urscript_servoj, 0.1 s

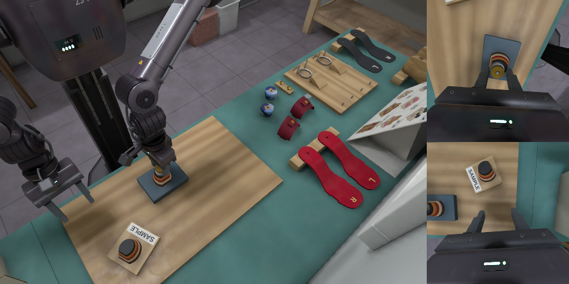R joints 134 55 -147 132 -50 -13 -30, 436 -235 142, 36 3 -93, 9 -100 0, 60. L joints 110 6 -123 97 -57 16 -84, 445 -2 100, 0 0 -100, -99 -11 0, 38. Torso joints 784. Base. Camera 852 -157 796, -44 39 -81, 64 77 2
servoj([2.3321, 0.9554, -2.5592, 2.2958, -0.8807, -0.2211, -0.5181]) # right
rq_move(117) # right
servoj([1.9149, 0.1031, -2.1474, 1.6849, -0.9991, 0.2794, -1.4671]) # left
rq_move(167) # left
set_torso([0.784])
set_base([0.000, 0.000, 0.0000])

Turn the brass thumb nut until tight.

servoj([1.8480, 0.1366, -2.0652, 1.6665, -1.0927, 0.2301, -1.0247]) # left
set_base([0.000, 0.000, 0.0001])
